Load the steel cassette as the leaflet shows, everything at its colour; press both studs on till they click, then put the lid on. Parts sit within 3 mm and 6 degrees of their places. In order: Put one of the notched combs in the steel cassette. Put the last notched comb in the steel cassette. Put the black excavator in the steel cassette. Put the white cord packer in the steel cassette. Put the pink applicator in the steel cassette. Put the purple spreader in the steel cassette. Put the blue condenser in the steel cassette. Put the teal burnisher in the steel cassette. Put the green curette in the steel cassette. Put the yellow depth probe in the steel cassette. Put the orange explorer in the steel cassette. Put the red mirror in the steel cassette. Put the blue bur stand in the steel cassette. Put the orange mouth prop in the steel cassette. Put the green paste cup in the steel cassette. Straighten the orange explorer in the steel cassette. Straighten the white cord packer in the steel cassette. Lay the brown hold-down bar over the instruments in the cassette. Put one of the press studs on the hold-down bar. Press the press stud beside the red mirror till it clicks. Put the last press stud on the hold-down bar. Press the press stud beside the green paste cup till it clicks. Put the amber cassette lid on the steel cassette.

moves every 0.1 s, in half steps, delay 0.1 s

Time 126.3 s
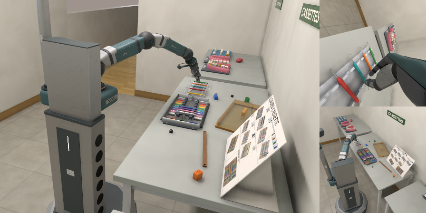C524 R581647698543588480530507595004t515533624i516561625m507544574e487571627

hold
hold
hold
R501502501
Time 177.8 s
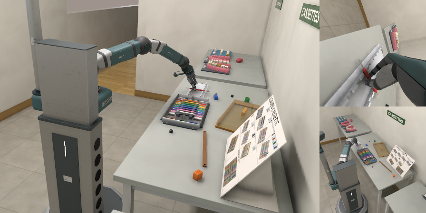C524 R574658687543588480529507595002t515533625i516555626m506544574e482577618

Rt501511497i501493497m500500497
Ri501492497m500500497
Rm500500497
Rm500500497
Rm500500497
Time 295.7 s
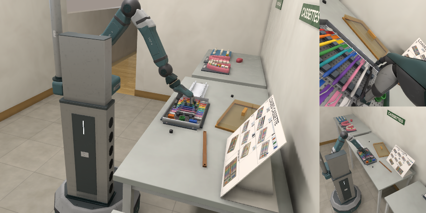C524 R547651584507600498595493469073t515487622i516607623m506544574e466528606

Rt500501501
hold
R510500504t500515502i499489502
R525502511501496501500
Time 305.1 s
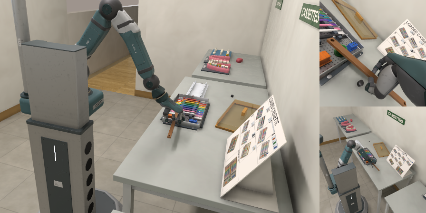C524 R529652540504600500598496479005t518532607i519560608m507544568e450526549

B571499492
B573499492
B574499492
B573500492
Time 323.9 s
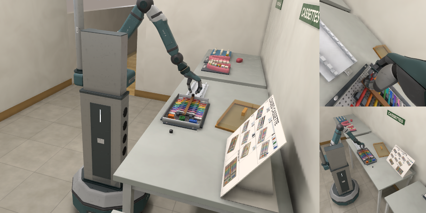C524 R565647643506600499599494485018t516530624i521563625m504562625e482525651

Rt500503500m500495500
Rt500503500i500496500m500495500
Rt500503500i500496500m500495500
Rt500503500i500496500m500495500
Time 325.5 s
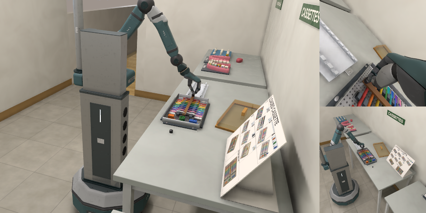C524 R565649643507600499599493485000t514545621i518552625m504546622e484526651

Rt502509497i500490496
Rt503510497i498490496
Rm500497500
Rt502505499i499493497m500499501
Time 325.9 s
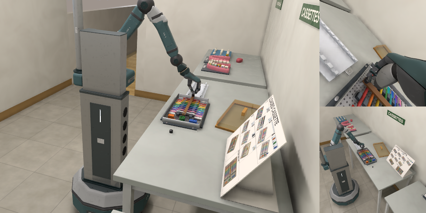C524 R565649643507600499599493485000t514545620i521552625m504546622e484527651

R500536500t501500502i499496499m500501502
R499522499t501498502i499497499
R500508500m500502502
R500496500t501499501i500495498
R497492500t501498501i500497499m500503502
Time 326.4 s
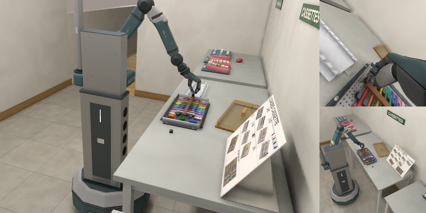C524 R565649643506600500599494485000t515545622i521553625m504547623e483526651

R497492500t501493501i500504500m500509501
R500496500t500487502i500512501m500511501
Rt500485502i500514500m500516501
Rm500512500
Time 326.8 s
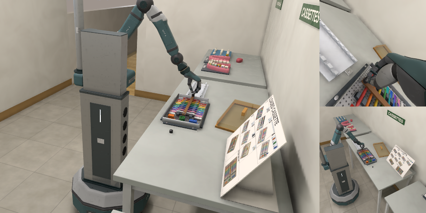C524 R565648643505600500599495485002t515538623i521556625m504554625e482526651

Rm500508500
hold
hold
R500504500
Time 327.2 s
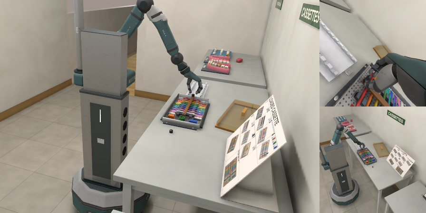C524 R565648643505600499599495485024t515527625i521566625m504566625e482525651

R497512500
R496518501
R496520501
R499516501
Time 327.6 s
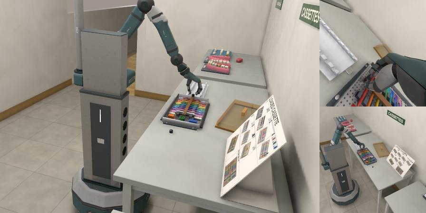C524 R565650643505600500599495485025t515527625i521567625m504566625e483526651

hold
hold
hold
Rt500507500i500496500m500496500
hold
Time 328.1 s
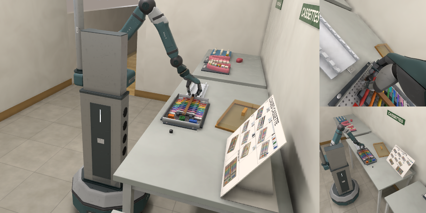C524 R564652643505600500599495485025t515527625i521567625m504566625e485527651

Ri500496500m500496500
Rt500505500i500496500m500495500
Rt500500499i500496500
Ri500496500m500495500
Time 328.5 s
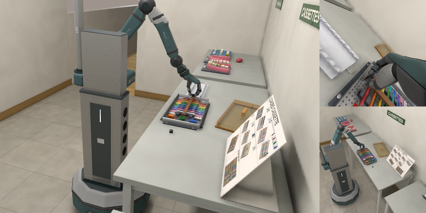C524 R564652643505600500599495485014t515533625i521562625m504562625e485527651

Rt500503499i500499500m500500499
Rt500508498i500498499m500499499
hold
hold
Rt500506499
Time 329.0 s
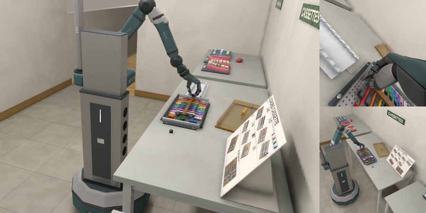C524 R564652643505600500599495485011t515534624i521561625m504561625e485527651

hold
Rt500505499
R500498500t500504499
R500496500
R500494500
hold
Rt500505499
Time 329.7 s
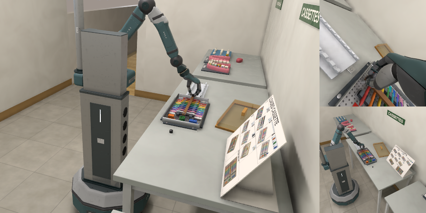C524 R564651643505600500599495485012t515534624i521561625m504561625e484527651

hold
Rt500506498
Rt500503499i500499499
Rt500500499i500501500m500500501
Rt500498500i500502500m500502500
Rt500496500i500504500m500505500
Rt500493500i500506500m500506499
Ri500504500m500504500
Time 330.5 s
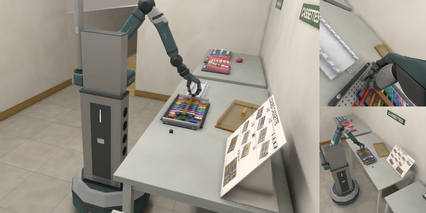C524 R564651643505600500599495485017t515531624i521563625m504564625e484527651

Rt500496500
Rt500499500
R500492500
R500478500
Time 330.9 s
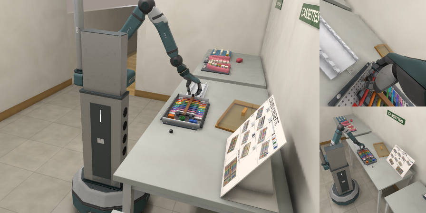C524 R564651643505600500599495485025t515526624i522567625m504567625e484527651

R496466490500502500500t500498500i500503500m500503500
R487462473500506500500
R477470446500512500500
R467490422500520500500
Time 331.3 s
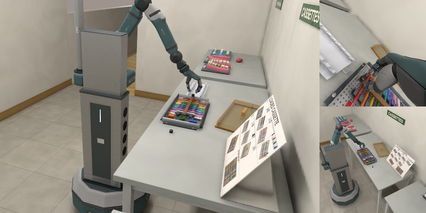C524 R563644640505600499598495482029t515525624i522569625m504569625e479524651

R462506408500524500500
R459510403500524500500
R457510401499524501500
R457510401499524501500
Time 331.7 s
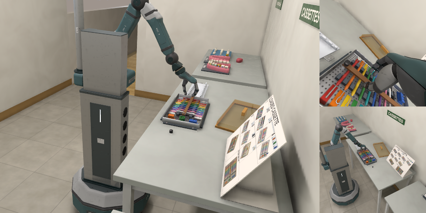C524 R555645622505600499594495466030t515525624i522569625m504570626e475523646

R459510405499524501500
R464508414500522500500
R469506429500518500500
R477506446497512500500
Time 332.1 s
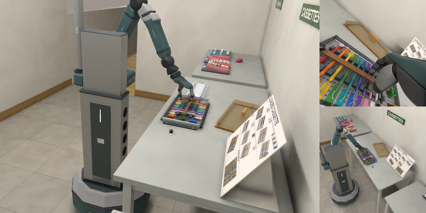C524 R547647604505600498587495451030t515525624i522569625m504570626e473523641

R486504466497506500500
R493502484
R497500494500502500500
hold
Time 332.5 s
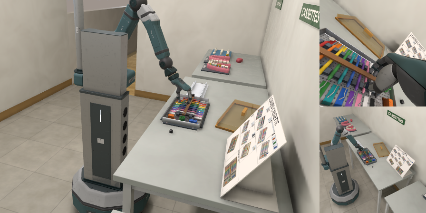C524 R544647598505600497585495448030t515525624i522569625m504570626e473524638

hold
B497500500
B488500500
B475500500
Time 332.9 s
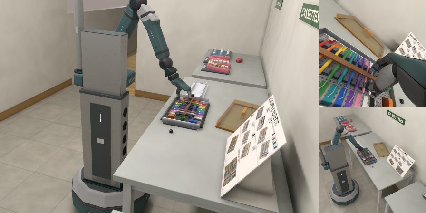C524 R544647598505600497585495447030t515525624i522569625m504570626e473524638

B461500499
B450500499
B442500499
B437500499
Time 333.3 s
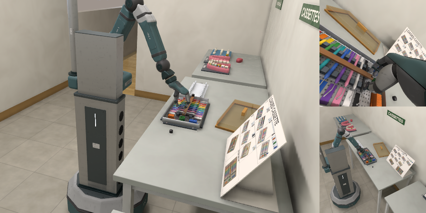C524 R539647581505600497585495447030t515525624i522569625m504570626e469524624

B434500499
B435500499
B439500499
B446500500
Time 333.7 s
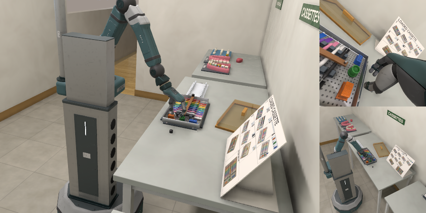C524 R531647555505600497585495447030t515525624i522569625m504570626e461524598

B456500500
B468500500
B481500500
hold
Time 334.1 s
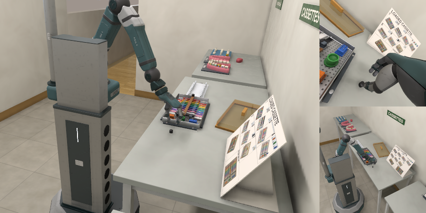C524 R526647539505600498585495447030t515525624i522569625m504570626e455524580

hold
hold
hold
hold
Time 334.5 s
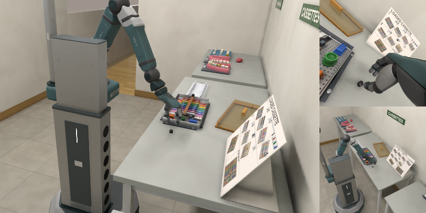C524 R526647539505600497585495447030t515525624i522569625m504570626e455524578

R499518501 B500500500
R497536503
R499550501
R499554501
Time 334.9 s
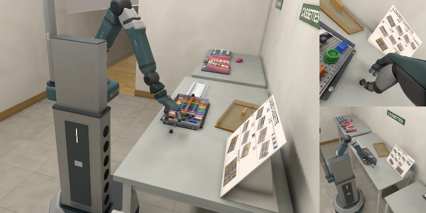C524 R526652539505600497585495447030t515525624i522569625m504570626e457525577

R499548501
R499534501
R500516500
hold
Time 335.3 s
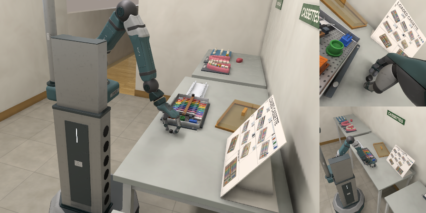C524 R525661539505600497585495447030t515525624i522569625m504570626e464530572

hold
Rt500506500i500496500m500494500
hold
hold
Rt500505500i500496501m500494500
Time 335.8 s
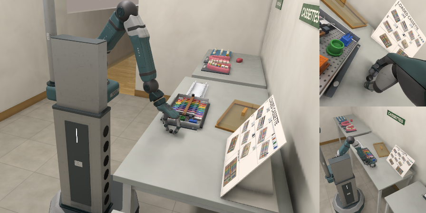C524 R525661539505600497585495447024t515528624i522567625m504566626e465530572

Rt500504500m500494500
Rt500504500i500495500m500494500
Rt500505500i500493500m500494500
Rt500501500i500493500m500499500
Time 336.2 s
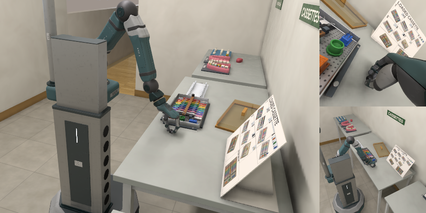C524 R525661539505600497585495447014t515532625i522563626m504559626e465530572

Ri500494499
Rt501507498i499496498m501497498
Rt501514496i499494497m501494498
Rt502519494i499492496m501493497
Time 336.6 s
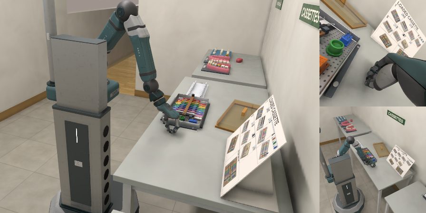C524 R526661539505600497585495447012t515532625i522558626m504558626e465530572

Rt501516495i499493497m500494498
Rt501512496i499494498m500495498
hold
hold
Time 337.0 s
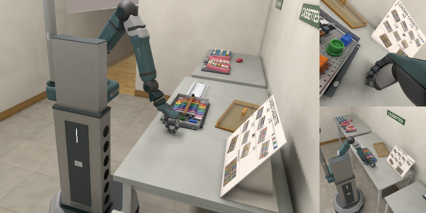C524 R525661539505600497585495447010t515534624i521559625m504558626e465530572

R500484500
R501468504500498500500
R510452521500494500500
R521448544500488500500
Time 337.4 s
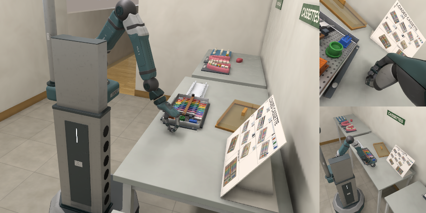C524 R526658539505600497585495448010t516534624i521559625m504558626e462528574

R534460571500482500500
R543476590500476500500
R548484602500474500500i500492497m501494497
R548486602500474500500t500513496i500491497
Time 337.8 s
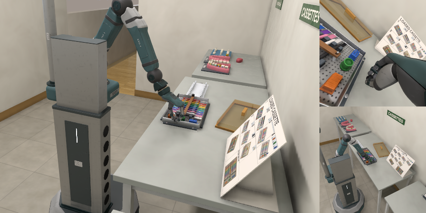C524 R532650552505600498591495458010t516534624i521559625m504558626e458524581

R545488596501476499500t500514496i499490497m501493497
R540490588501480499500t500516495
R531492568503484500500m500493497
R521494549501488501500
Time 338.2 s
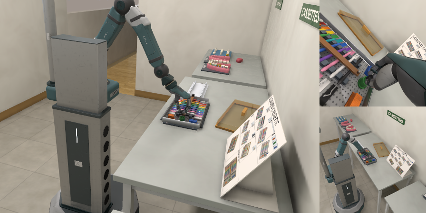C524 R541647570506600498597494475009t515534624i521558625m504558626e460524588

R511496528t501513496i500492497
Rt501511497i500494498m501494498
hold
hold
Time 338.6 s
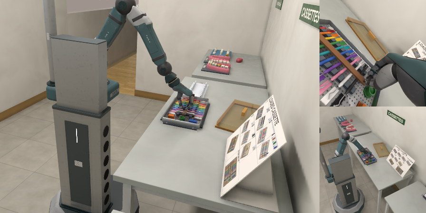C524 R544646577505600499598495480009t515534624i522559625m504558626e461524590

R500512500m500494497
R501520499
R501522499
R500518500
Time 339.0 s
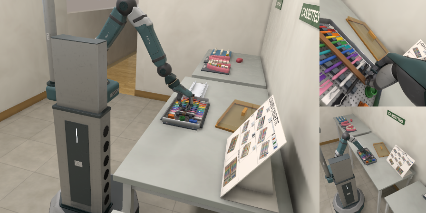C524 R544648577505600499598495480010t515534625i522559625m504557626e463525590

R497516500
R500512500
R500508500t500513496i499493497
Rt500511497i499494498m501495498
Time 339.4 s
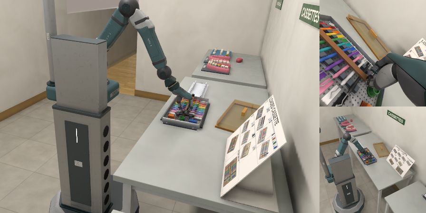C524 R544651577505600499598495480009t515534625i522559625m503557626e465527589

hold
hold
Rt500506498i500497499m500497499
Rt500501500i500499500m499500500
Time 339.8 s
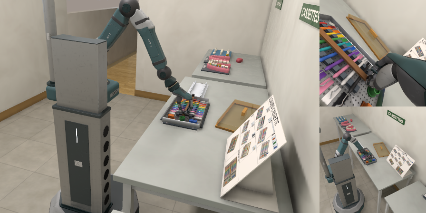C524 R544652577505600499598495480010t515534625i521559625m504557626e466527589

Rt500498500i500502500m500502500
Rt500496500i500504500m500504500
Rt500493499i500508499m500510499
Ri500508499m501510499
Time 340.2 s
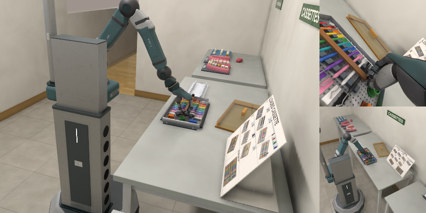C524 R544652577505600499598495480014t515531625i521561626m503560626e466527589

Rt500497500i500504500m501506500
Rm501501500
R500496500
R500486500
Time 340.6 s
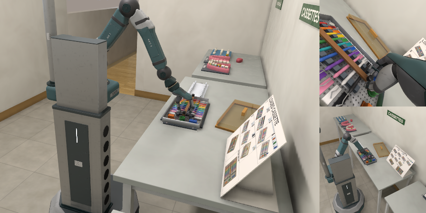C524 R544652577505600499598495480027t514526624i521567625m504568625e466527589

R501480499
R503478497
R503484497
hold
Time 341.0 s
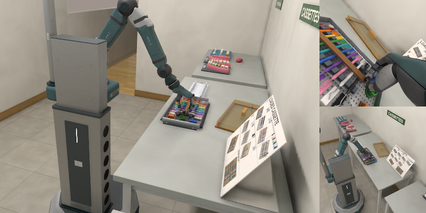C524 R544648577505600499598495479026t514527625i521567625m504567625e463525589

hold
Rt501506500i500495500m500495500
hold
Ri500495500m500495500
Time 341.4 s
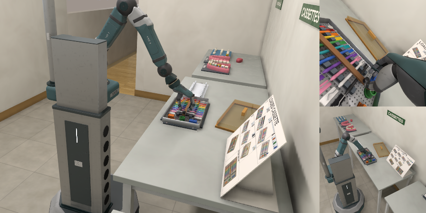C524 R545648576505600499598495479024t515527625i521566625m504567625e462525590

Rt500505500i500495500m500495500
Rt500505500i500495500m500495500
Ri500495500m500495500
Rt500505500i500495500m500495500
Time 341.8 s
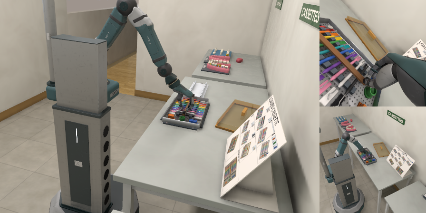C524 R545648576505600499598495479011t515534625i521560625m504560625e462525590

Rt500505500i500495500m500495500
Rt500505500i500494500m500495500
Rt500505500m500495500
Rt501511496i499492497m500496498
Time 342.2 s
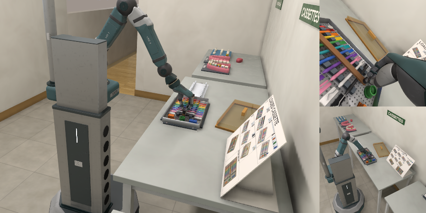C524 R545648576505600499598495479000t515540625i521554626m504554625e462525590

R500508500t502525489i498483492m500492496
R500518500t503530485i498480490m500491495
R500524500t503520491i499485493m500494497
R500532500500500500500t505530482i499478488m501491495
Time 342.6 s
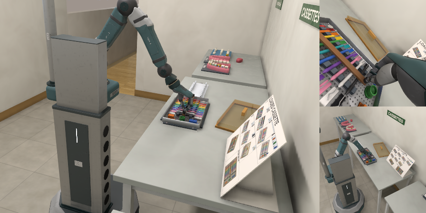C524 R545648576505600499598495479000t514545623i520551625m504549624e463525589

R501540499t506536477i497474485m501489494
R503546497i494478487
R500544497t506531480
Ri496479488m499490495
